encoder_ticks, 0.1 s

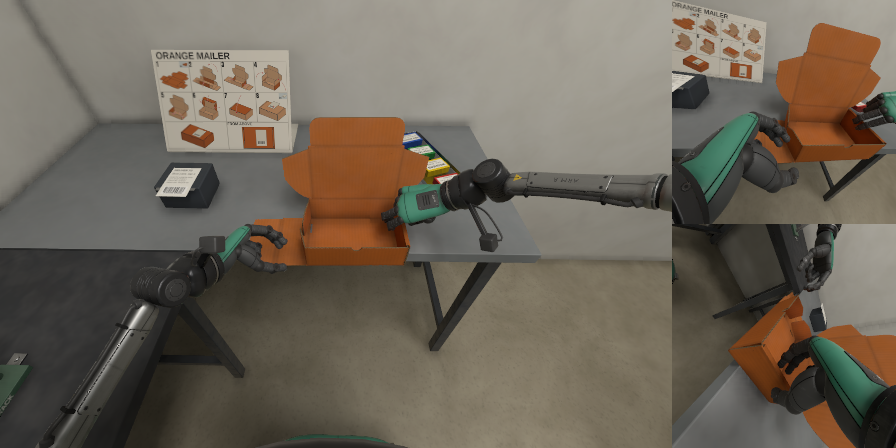R joints 89 44 -118 81 -34 28 68, 555 -138 919, 47 10 -88, -15 99 3, 30, tips 15 25 124, 23 71 125, 4 69 125, -10 42 58, -22 40 53. L joints -12 23 -5 120 41 -43 36, 442 125 941, 20 -72 -67, -98 -20 -8, 42, tips 15 -19 124, 24 -75 125, 6 -75 126, -10 -40 66, -21 -39 60. Torso joints 357. Base. Head 2 46. Camera 93 2 1414, 68 2 -74, 3 -100 0
3064,2546,701,2968,1662,2363,2817,30,15,25,124,23,71,125,4,69,125,-10,42,58,-22,40,53,1910,2313,1988,3408,2520,1556,2454,42,15,-19,124,24,-75,125,6,-75,126,-10,-40,66,-21,-39,60,357,0,0,2048,2067,2569

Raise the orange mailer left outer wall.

3154,2480,630,2931,1665,2420,2980,61,15,8,124,24,88,125,6,85,125,-10,40,62,-21,39,58,1910,2313,1988,3407,2521,1556,2454,42,15,-18,124,24,-75,125,6,-75,125,-10,-40,67,-21,-39,60,357,0,0,2048,2067,2569
